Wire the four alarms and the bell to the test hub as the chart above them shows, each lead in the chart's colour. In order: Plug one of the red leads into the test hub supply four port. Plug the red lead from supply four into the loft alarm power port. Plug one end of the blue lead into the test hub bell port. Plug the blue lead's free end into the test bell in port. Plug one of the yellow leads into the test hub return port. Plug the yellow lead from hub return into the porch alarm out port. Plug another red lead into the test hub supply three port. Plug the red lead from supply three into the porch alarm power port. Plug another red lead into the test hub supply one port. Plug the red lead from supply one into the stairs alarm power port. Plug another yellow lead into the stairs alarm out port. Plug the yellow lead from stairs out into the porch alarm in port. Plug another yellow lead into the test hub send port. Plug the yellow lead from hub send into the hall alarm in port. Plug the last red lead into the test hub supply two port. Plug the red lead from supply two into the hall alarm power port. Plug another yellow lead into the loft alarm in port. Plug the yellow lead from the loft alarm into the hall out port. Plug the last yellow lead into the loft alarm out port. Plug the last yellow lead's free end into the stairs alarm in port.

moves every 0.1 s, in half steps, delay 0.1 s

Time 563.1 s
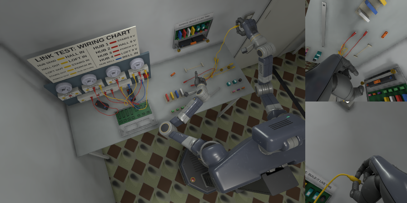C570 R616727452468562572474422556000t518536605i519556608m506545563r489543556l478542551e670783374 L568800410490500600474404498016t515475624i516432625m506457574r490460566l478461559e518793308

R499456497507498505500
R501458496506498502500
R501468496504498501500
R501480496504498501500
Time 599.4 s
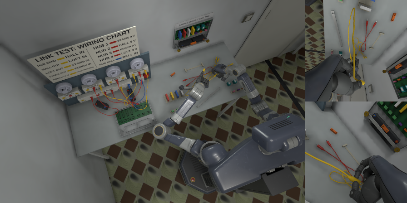C570 R613832428500600501434499575000t518535606i521555608m506545563r490542556l478542551e675813353 L573785402528501596476403508000t514462625i517446626m506456567r490458560l478460554e507783302

R481398493498498499500 L403508478500476500500
R467410490496492499500e481444551 L399504479500476500500
R447428488495486496500e469440548 L396502480502474501500
R425444484496482494500e451440544 L398502481502474501500
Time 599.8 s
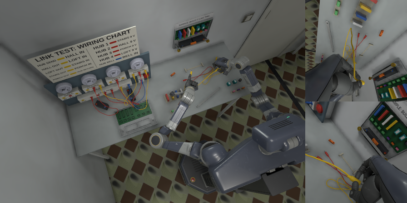C570 R606808426501600499431501572000t518535606i519555608m506545563r490543556l478542550e670799366 L549788398510501600474403503000t514462625i517446626m506456567r490458560l478460554e502786286

R411456481495476492500 L402502482500476500500
R405462479493474491500 L418502484500480500500
R403462478493474491500 L445502488500484500500
R406462477495474492500 L469500492
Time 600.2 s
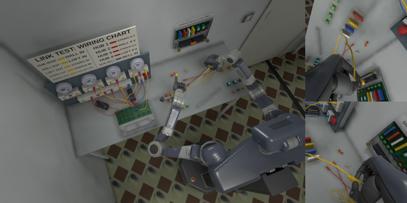C570 R589800423507600496421508560000t518535606i519555608m506545563r490543556l478542550e659788371 L530789395494500600474403499000t514462625i517446626m506456567r490458560l478460554e501788278

R412464479496474494500 L491498496500496500500
R427470483496478494500
R451478488497486497500
R475486493498494499500
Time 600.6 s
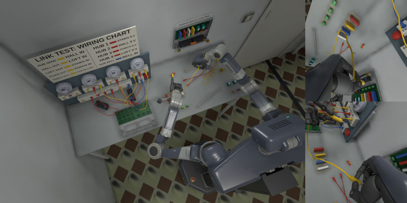C570 R570792418515599493412516544000t518535606i519555608m506545563r490543556l478542550e642773373 L526789394490500599474403498000t514462625i517446626m506456567r490458560l478460554e501788277

R493494495500498500500
hold
hold
hold
